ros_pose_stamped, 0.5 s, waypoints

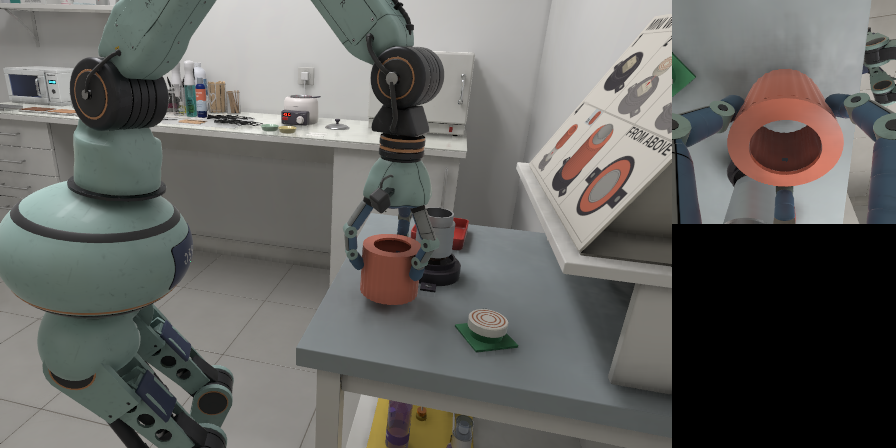R 408 -278 69, 0 0 -100, -53 84 0, 76, tips 0 -45 146, 41 24 146, -39 23 146. Base. Camera 252 -881 356, 11 93 -36, 99 -11 3
pose: {position: {x: 0.4076, y: -0.2784, z: 0.0688}, orientation: {x: 0.278, y: -0.960, z: -0.001, w: 0.001}}
gripper: {position: 0.0759}
thumb: {thumb_x: 0.0000, thumb_y: -0.0453, thumb_z: 0.1462}
index: {index_x: 0.0408, index_y: 0.0237, index_z: 0.1464}
middle: {middle_x: -0.0390, middle_y: 0.0233, middle_z: 0.1463}
base: {forward: 0.0000, left: 0.0000, turn_left: 0.000}

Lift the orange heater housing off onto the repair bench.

pose: {position: {x: 0.4071, y: -0.2789, z: 0.0510}, orientation: {x: 0.278, y: -0.961, z: 0.000, w: 0.000}}
gripper: {position: 0.0853}
thumb: {thumb_x: 0.0000, thumb_y: -0.0515, thumb_z: 0.1463}
index: {index_x: 0.0457, index_y: 0.0264, index_z: 0.1467}
middle: {middle_x: -0.0441, middle_y: 0.0266, middle_z: 0.1466}
base: {forward: -0.0002, left: 0.0002, turn_left: 0.000}
